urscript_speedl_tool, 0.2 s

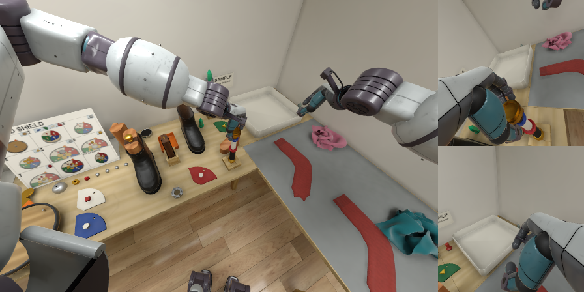R 330 383 498, -37 87 33, 61 -4 79, 18, tips 24 31 133, 25 85 135, 9 55 93. L 70 483 466, 4 100 0, -52 2 -86, 56, tips 21 -20 153, 34 -96 155, 9 -96 155. Base. Camera 1501, 0 78 62, 100 0 0

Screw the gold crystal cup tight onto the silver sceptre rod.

speedl(in_tool([0.000, 0.000, 0.000, 0.00, 0.00, 0.00]), a=5) # right
rq_move(215) # right
set_thumb([0.000, 0.000, 0.000]) # right
set_index([0.000, 0.000, 0.000]) # right
set_middle([0.000, 0.000, 0.000]) # right
speedl(in_tool([-0.005, 0.002, -0.001, 0.04, -0.06, -1.71]), a=5) # left
rq_move(136) # left
set_thumb([0.000, 0.000, 0.000]) # left
set_index([0.000, 0.000, 0.000]) # left
set_middle([0.000, 0.000, 0.000]) # left
set_base([0.000, 0.000, 0.00])
